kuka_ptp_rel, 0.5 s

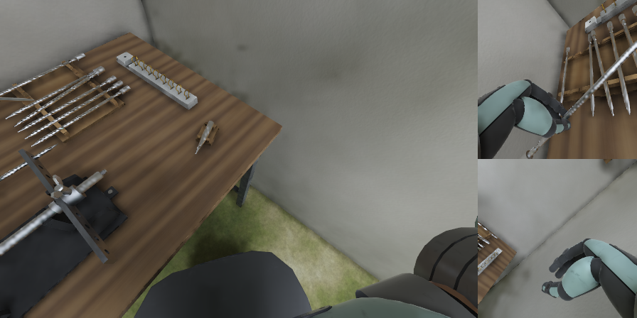R joints 127 79 -43 82 136 -111 51, 498 -244 534, 30 17 -94, 82 46 34, 17, tips 12 25 105, 18 54 105, 3 54 105. L joints 69 82 -45 73 109 -68 12, 640 469 115, 1 5 -100, -98 21 0, 4, tips 13 -30 105, 18 -47 106, 4 -47 106. Torso joints 149. Base. Camera 198 -20 439, 45 -17 -87, -25 -97 7

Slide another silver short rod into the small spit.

R: PTP_REL {A1 -1.58, A2 0.16, A3 -0.01, A4 0.59, A5 -0.16, A6 0.88, A7 -0.33}
R: GRIP(17.0)
L: PTP_REL {A1 -2.02, A2 -2.02, A3 2.90, A4 -0.98, A5 -1.91, A6 -1.73, A7 0.27}
L: GRIP(0.0)
SET_torso({t1 12.1})
